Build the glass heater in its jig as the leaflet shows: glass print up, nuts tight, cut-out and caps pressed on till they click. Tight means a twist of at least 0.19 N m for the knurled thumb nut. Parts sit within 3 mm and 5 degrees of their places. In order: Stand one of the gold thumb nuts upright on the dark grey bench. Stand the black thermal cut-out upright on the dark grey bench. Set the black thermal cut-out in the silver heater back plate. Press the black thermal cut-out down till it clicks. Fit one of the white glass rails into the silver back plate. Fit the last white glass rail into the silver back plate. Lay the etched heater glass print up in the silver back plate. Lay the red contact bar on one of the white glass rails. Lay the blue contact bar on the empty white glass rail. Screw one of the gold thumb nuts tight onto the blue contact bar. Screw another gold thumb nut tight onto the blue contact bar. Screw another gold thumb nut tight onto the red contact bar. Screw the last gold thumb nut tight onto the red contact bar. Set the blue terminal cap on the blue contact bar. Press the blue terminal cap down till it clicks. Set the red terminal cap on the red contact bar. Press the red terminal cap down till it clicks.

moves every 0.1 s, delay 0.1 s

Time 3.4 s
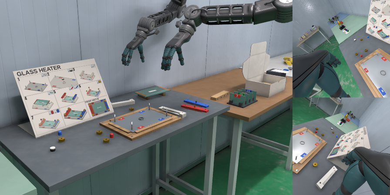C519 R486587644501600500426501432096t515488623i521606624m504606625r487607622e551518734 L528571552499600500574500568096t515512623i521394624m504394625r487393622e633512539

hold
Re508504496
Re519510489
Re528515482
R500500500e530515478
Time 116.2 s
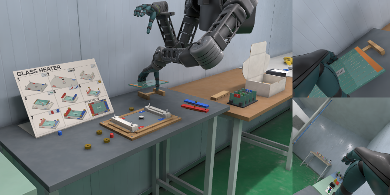C519 R499533602468570437468429437096t515488623i521606624m504606625r487607622e553585695 L506616627496600505564506423096t515504624i521386618m504392625r487388618e558553523

L489499433497498498500e521470466
L489499434498498498500t495466499m501523502r501514504e521470470
L490499433498498498500e521471474
L490503434498498498500e520474478
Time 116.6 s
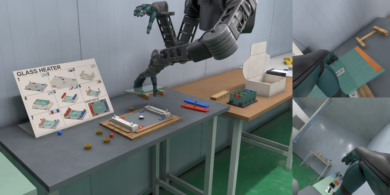C519 R499533602468570437468429437096t515488623i521606624m504606625r487607622e553585695 L502616599499600502566502425096t514504624i521386618m504391625r487388619e567541509

L490508436498498499500
L491517446
L494525461499499499500
L497527478
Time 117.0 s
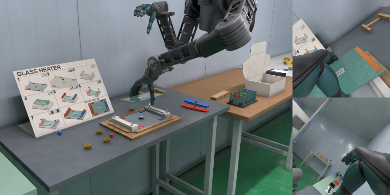C519 R499533602468570437468429437096t515488623i521606624m504606625r487607622e553585695 L497620574500600500568499426096t514504624i521386618m504391625r487388619e574533502

L498522492t497467499i500524506r501515504
L499513498
hold
hold
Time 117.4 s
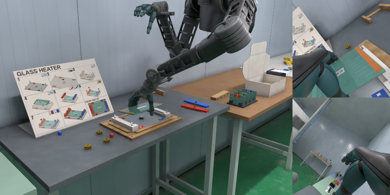C519 R499533602468571437468429437096t515488623i521606624m504606625r487607622e553585695 L497629568502600499568498427096t514504624i521386618m504391625r487388619e574536503

L500499500
hold
L500502499
L500506498501501499500t498467500m501524502r501516504
L500510498502502499500
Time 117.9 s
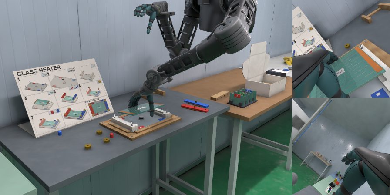C519 R499533602468571437468429437096t515488623i521606624m504606625r487607622e553585695 L497630568502600499568498427096t514504624i521386618m504391625r487388619e574536503

L499511499
L500511499
L500510500
L499508500e495502503
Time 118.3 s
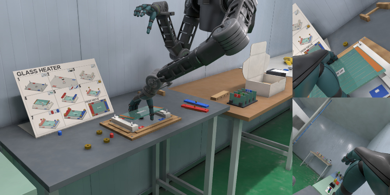C519 R499533602468571437468429437096t515488623i521606624m504606625r487607622e553585695 L497635567503600501567499425096t516505624i521387619m504392625r487388619e572538504

L498504501
L499503501
L500503501
hold
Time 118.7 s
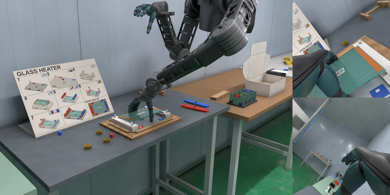C519 R499533602468570437468429437096t515488623i521606624m504606625r487607622e553585695 L496636568501600502567500425096t516505624i521387619m504392625r487388619e572538505

L501502500499500498500
L501502500
hold
L501504500t498483501i500512504m501512502r500508503
Lt500499500i500500501m500500501r500500501
Lt500502500i500498499m500498499r500498499
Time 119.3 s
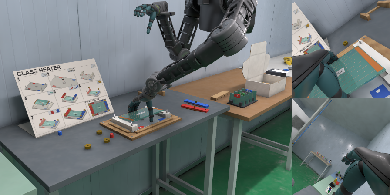C519 R499533602468570437468429437096t515488623i521606624m504606625r487607622e553585695 L496636568501600502566500425096t517505624i521386618m504391624r487388619e571538505

L501503501t499504500i500497497m500497498r500497497
Lt499511498i500490492m500492494r500490493
Lt498519491i500487490m500489492r500491493
Lt497518490i500493495r500496497
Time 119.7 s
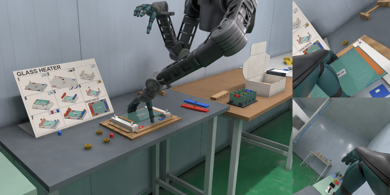C519 R498533602468571437468429437096t515488623i521606624m504606625r487607622e553585695 L496637568502600501567499425096t516514622i521377613m504385620r487380614e571539505

Lt499508494i500501501m500499500r500503502
Lt500499500i500507506m500504503r500505504
Lt502496502i500509507
Lt501497502i500508506
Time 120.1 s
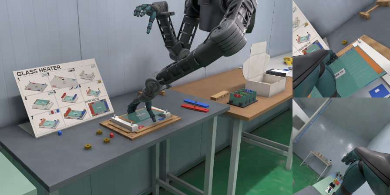C519 R499533602468570437468429437096t515488623i521606624m504606625r487607622e553585695 L496637568503600501567499425096t514525616i521377613m504382618r487381615e571539505

hold
hold
hold
L499497501500500501500
L498493502500500502500
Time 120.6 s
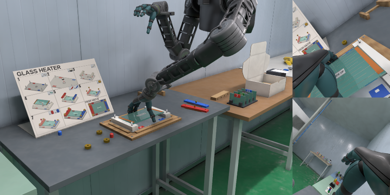C519 R499533602468570437468429437096t515488623i521606624m504606625r487607622e553585695 L496637568503600501567499425096t515523617i521383617m504383619r487383615e571539505

L497491503500500502500
L497492503499500502500
hold
hold
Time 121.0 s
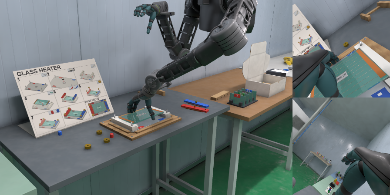C519 R499533602468570437468429437096t515488623i521606624m504606625r487607622e553585695 L495634569500600500567500425096t515523617i521384618m504383619r487383615e571538505

hold
Lt500498502i500505504m500506504r500506504
Lt500490506i500511507m500512506r500512506
Lt500489505i500512506m500511505r500511505
Lt500491504m500505503r500505503
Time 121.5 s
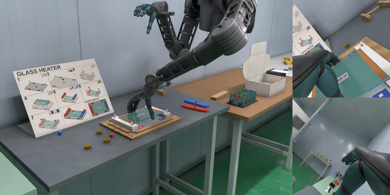C519 R499533602468571437468429437096t515488623i521606624m504606625r487607622e553585695 L495634569500600500567500425096t515517621i521390623m504391624r487391620e571538505

Lt500497501i500501501m500499500r500504501
Lt500493502i500503501m500500499
Lm500500499r500501500
Lt500493502i500505502m500501500r500501500
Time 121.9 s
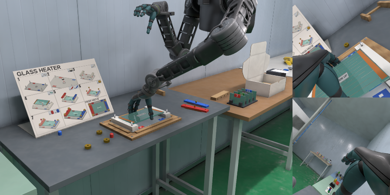C519 R498533602468571437468429437096t515488623i521606624m504606625r487607622e553585695 L495634569500600500566500425096t515514622i521392623m504392624r487394621e571538505

L500500499r500502501
L501500499
hold
hold
L502500500
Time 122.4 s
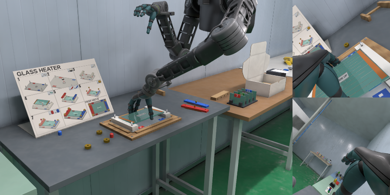C519 R498533602468571437468429437096t515488623i521606624m504606625r487607622e553585695 L495634569500600500566500425096t515514622i521392623m504392624r487393622e571538504

L501500501
hold
L499501502
hold
